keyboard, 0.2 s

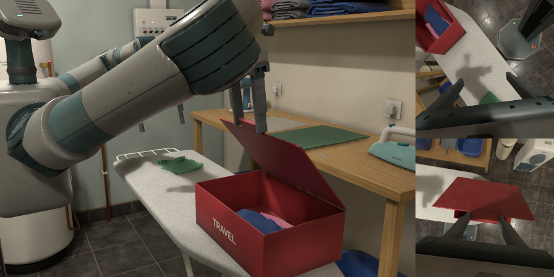R 93 183 825, 13 99 7, 46 0 -89, 80. L -156 267 1201, 18 96 -20, -98 19 4, 127. Base. Camera 1369, 0 25 97, 100 2 0

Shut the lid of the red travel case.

R> a13 f14 s6 j1 x4
